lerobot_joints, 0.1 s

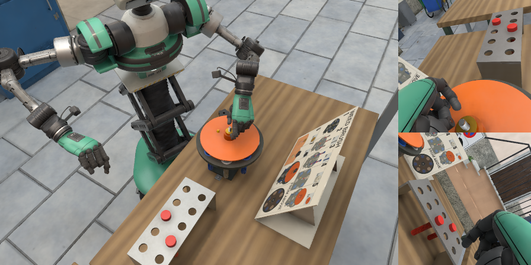R joints 85 107 -78 120 110 -31 -45, 475 -397 252, 48 -7 -87, 68 66 32, 27, tips 15 18 124, 15 76 125, 7 44 74, -10 40 66, -21 39 60. L joints 59 33 -42 101 61 -76 24, 542 45 196, -12 -25 -96, -87 49 -2, 30, tips 16 -16 107, 16 -77 107, 6 -44 73, -10 -40 63, -21 -39 58. Torso joints 244. Base. Camera 1066 -374 966, -57 32 -76, 54 84 -5
{"right_j1.pos": 85.1, "right_j2.pos": 106.7, "right_j3.pos": -77.8, "right_j4.pos": 119.6, "right_j5.pos": 110.2, "right_j6.pos": -30.7, "right_j7.pos": -45.0, "right_grip.pos": 28, "right_thumb_x.pos": 15.3, "right_thumb_y.pos": 18.0, "right_thumb_z.pos": 124.2, "right_index_x.pos": 15.2, "right_index_y.pos": 75.5, "right_index_z.pos": 125.2, "right_middle_x.pos": 6.6, "right_middle_y.pos": 43.7, "right_middle_z.pos": 73.7, "right_ring_x.pos": -9.6, "right_ring_y.pos": 40.1, "right_ring_z.pos": 66.0, "right_little_x.pos": -21.0, "right_little_y.pos": 38.7, "right_little_z.pos": 60.0, "left_j1.pos": 59.3, "left_j2.pos": 32.7, "left_j3.pos": -42.3, "left_j4.pos": 101.5, "left_j5.pos": 61.1, "left_j6.pos": -76.4, "left_j7.pos": 24.2, "left_grip.pos": 31, "left_thumb_x.pos": 15.8, "left_thumb_y.pos": -15.8, "left_thumb_z.pos": 106.9, "left_index_x.pos": 16.0, "left_index_y.pos": -77.5, "left_index_z.pos": 107.5, "left_middle_x.pos": 6.4, "left_middle_y.pos": -43.7, "left_middle_z.pos": 73.0, "left_ring_x.pos": -10.3, "left_ring_y.pos": -40.3, "left_ring_z.pos": 63.3, "left_little_x.pos": -21.4, "left_little_y.pos": -39.2, "left_little_z.pos": 58.1, "t1.pos": 243.7, "forward.pos": 0.0, "left.pos": 0.0, "turn_left.pos": 0.0}

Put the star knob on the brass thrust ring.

{"right_j1.pos": 85.1, "right_j2.pos": 106.7, "right_j3.pos": -77.7, "right_j4.pos": 119.8, "right_j5.pos": 109.9, "right_j6.pos": -30.7, "right_j7.pos": -44.7, "right_grip.pos": 28, "right_thumb_x.pos": 15.1, "right_thumb_y.pos": 17.8, "right_thumb_z.pos": 124.2, "right_index_x.pos": 15.2, "right_index_y.pos": 76.0, "right_index_z.pos": 125.2, "right_middle_x.pos": 6.7, "right_middle_y.pos": 43.5, "right_middle_z.pos": 73.2, "right_ring_x.pos": -9.7, "right_ring_y.pos": 40.1, "right_ring_z.pos": 65.8, "right_little_x.pos": -20.7, "right_little_y.pos": 38.6, "right_little_z.pos": 60.1, "left_j1.pos": 60.2, "left_j2.pos": 36.5, "left_j3.pos": -38.6, "left_j4.pos": 101.3, "left_j5.pos": 67.9, "left_j6.pos": -78.4, "left_j7.pos": 16.7, "left_grip.pos": 30, "left_thumb_x.pos": 15.9, "left_thumb_y.pos": -16.0, "left_thumb_z.pos": 106.4, "left_index_x.pos": 16.0, "left_index_y.pos": -77.9, "left_index_z.pos": 107.6, "left_middle_x.pos": 6.4, "left_middle_y.pos": -43.2, "left_middle_z.pos": 73.8, "left_ring_x.pos": -10.3, "left_ring_y.pos": -40.3, "left_ring_z.pos": 65.3, "left_little_x.pos": -21.3, "left_little_y.pos": -39.0, "left_little_z.pos": 59.1, "t1.pos": 243.8, "forward.pos": 0.0, "left.pos": 0.0, "turn_left.pos": 0.0}
